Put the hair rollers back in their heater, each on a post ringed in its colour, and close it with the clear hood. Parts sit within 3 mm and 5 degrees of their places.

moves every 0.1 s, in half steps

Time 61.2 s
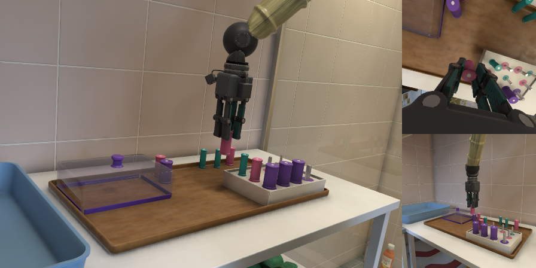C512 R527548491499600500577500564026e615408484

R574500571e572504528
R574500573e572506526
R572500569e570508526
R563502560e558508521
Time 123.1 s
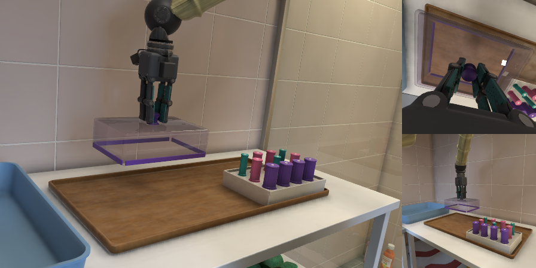C512 R480540479499600501577500563027e583419475

R595484534e578464527
R595490534e576470525
R596496533e574474525
R596498533e576476523
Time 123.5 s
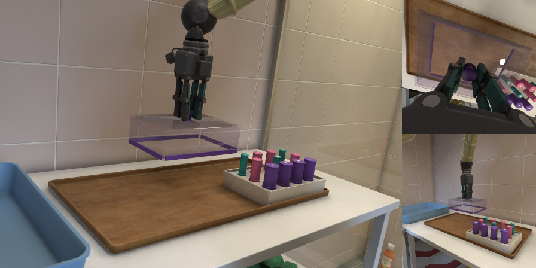C512 R501538486499600501577500563027e600412480

R594500532e574480521
R594498532e577484519
R596498533e579484517
R594498532e579486515
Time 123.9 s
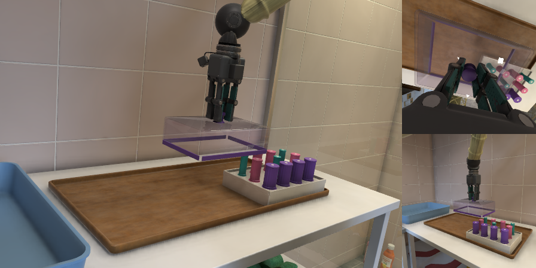C512 R522538493499600501577500563027e617408485

R594498532e581488515
R594498532e581490513
R596498533e583492511
R594498532e586496508
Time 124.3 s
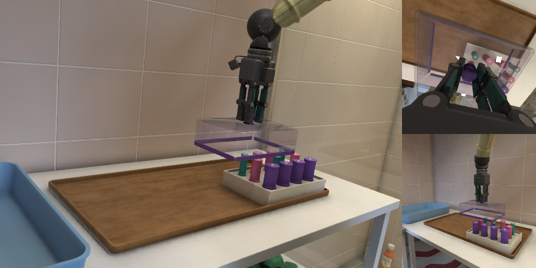C512 R542538500499600501577500563027e636405488

R594498532e586498506
R588500530e580502505
R578506527e566504506
R557526519502500498500
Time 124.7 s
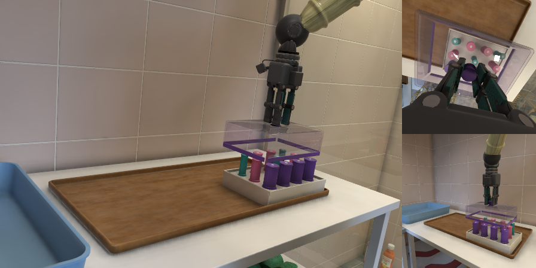C512 R559538506499600500577501564027e654406489

R527548508504502498500
R508556501506502499500
R500550498508500501500e452496496
R500534496506498501500e461494493
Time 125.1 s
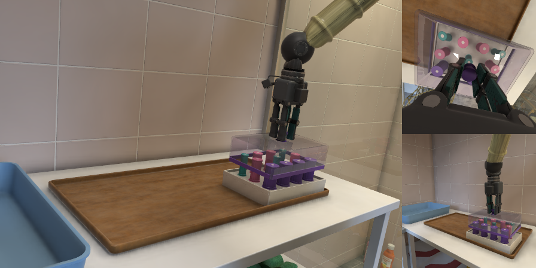C512 R565550508499600504578498563027e649407490

R500516496504500500500e478500496
R500506500e492502499
R500502500
R498500498
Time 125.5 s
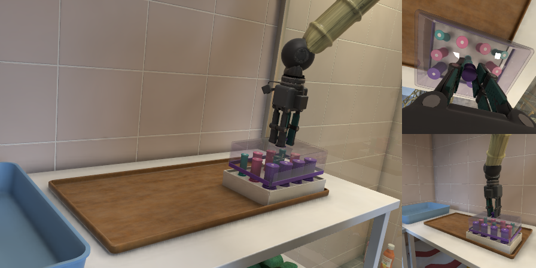C512 R565553508499600506578497563027e646407490

R498498498
hold
R500500500
R500504498
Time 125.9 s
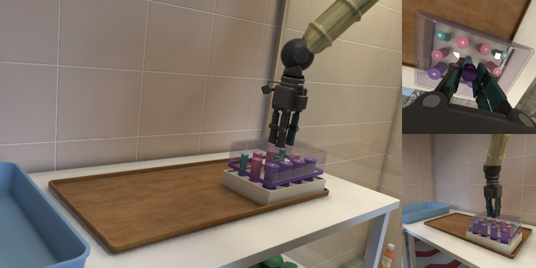C512 R565553508499600506578497563027e646407490

R500508498
R500508498
R498506496
R499504492
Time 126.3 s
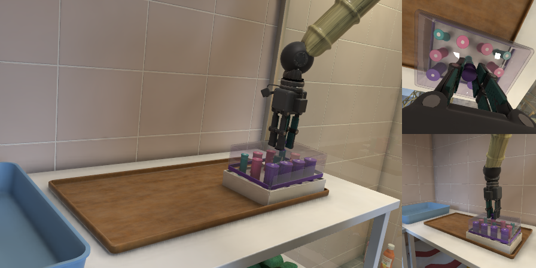C512 R565555508499600506578497563027e644408491

R499504492
R500504496498500500500
R500506500496500500500
R500508504496500502500
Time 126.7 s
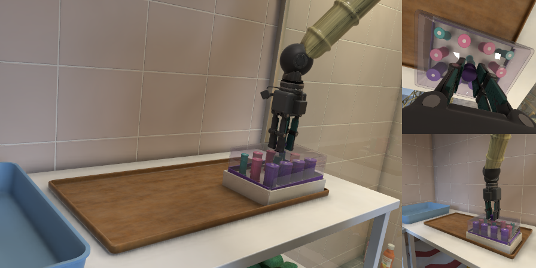C512 R565557507500600505577497563027e644409492

R500508504496500502500
R500506504496500500500
R498504502
R498502502498500500500
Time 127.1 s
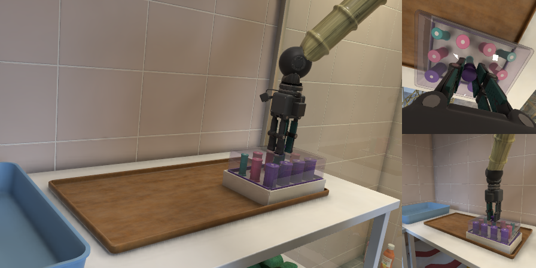C512 R565558508499600501578500563027e646412495

hold
R500502500
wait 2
R500498500
hold
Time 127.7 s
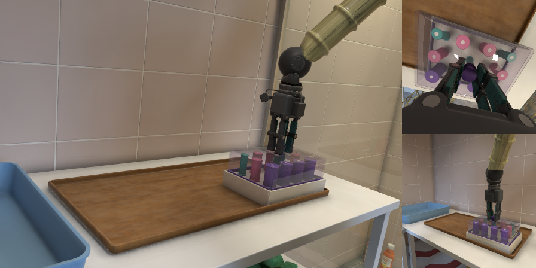C512 R565558508499600501578500563027e646413495

hold
hold
R498502498500500500519
R498500500
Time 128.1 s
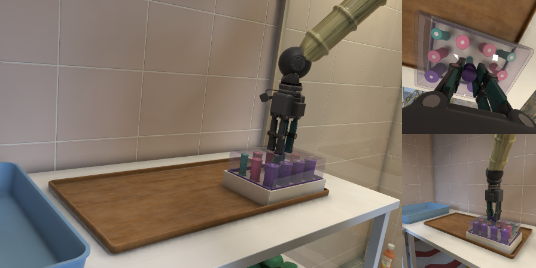C512 R565558508499600501578500563030e646413495

R498484500
R500462498500500498540
R505436488500500500540e536474477
R508420475500500500540e547464466
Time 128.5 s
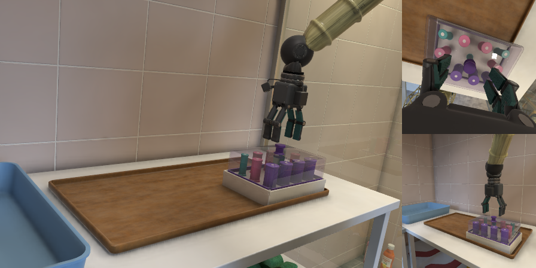C512 R565549507499600501578500563093e651410493

R516422451500500500530e550460458
R524438430e544458456
R527456426e536462459
R524468434e527472464
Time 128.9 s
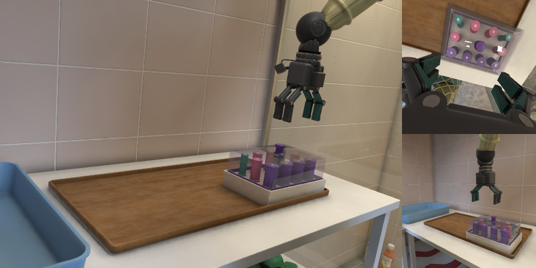C512 R570537495499600501577500563112e661401483

R516480451e518482476
R511488467e511490485
R505494484e505496494
hold
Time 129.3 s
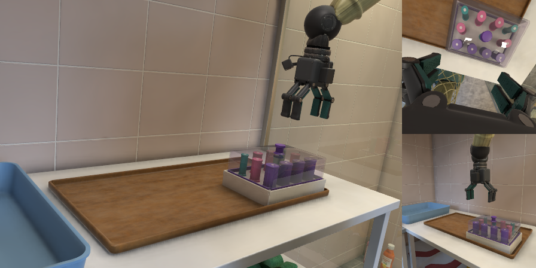C512 R573534487499600501577500563112e664398479

hold
hold
R500500498
hold
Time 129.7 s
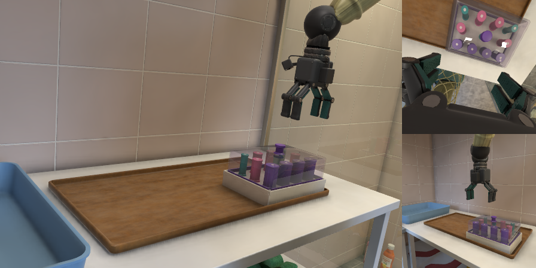C512 R573534487500600501578500563112e664398479

hold
hold
hold
hold
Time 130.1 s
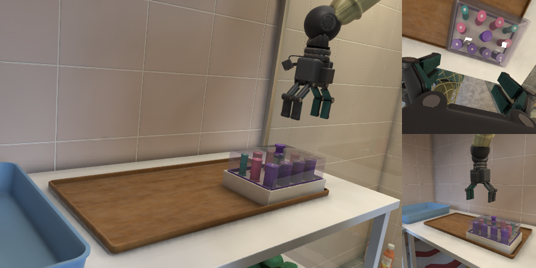C512 R573534487500600501578500563112e664398479

hold
hold
hold
